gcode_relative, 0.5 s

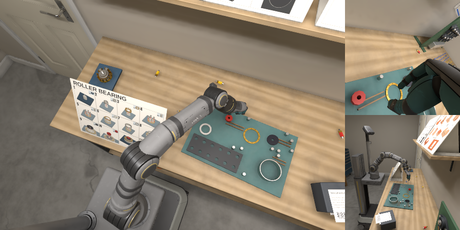R 558 -265 1044, 0 0 -100, 42 -91 0, 13, tips 13 21 105, 12 58 106, 5 36 62. Base. Camera 176 -189 1871, 32 18 -93, 37 -93 -5

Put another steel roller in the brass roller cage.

G91 G1 X-27.9 Y-88.1 Z-31.1 A0.0 B0.0 C0.0 S13.2
